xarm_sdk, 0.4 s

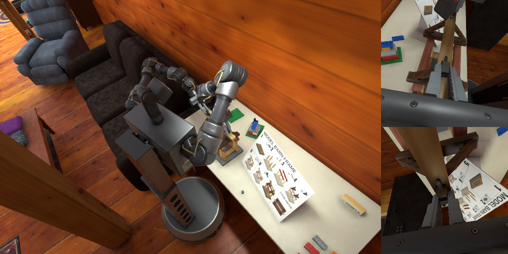R 340 -189 1048, -12 -55 -82, 98 -22 0, 13. L 387 22 1049, -18 -80 -58, -98 22 -1, 13. Base. Camera -239 -710 2105, 35 53 -77, 68 -71 -19
right.set_servo_cartesian([340.5, -189.0, 1048.3, -180.0, 34.6, 77.6])
right.set_gripper_position(100)
left.set_servo_cartesian([386.5, 22.5, 1049.1, -179.5, -54.9, -103.1])
left.set_gripper_position(101)
base.move(0.0, 0.0, 0.0)

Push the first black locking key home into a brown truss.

right.set_servo_cartesian([340.5, -189.9, 1048.2, -179.9, 34.4, 77.6])
right.set_gripper_position(317)
left.set_servo_cartesian([387.0, 23.9, 1049.7, -179.4, -55.1, -103.1])
left.set_gripper_position(317)
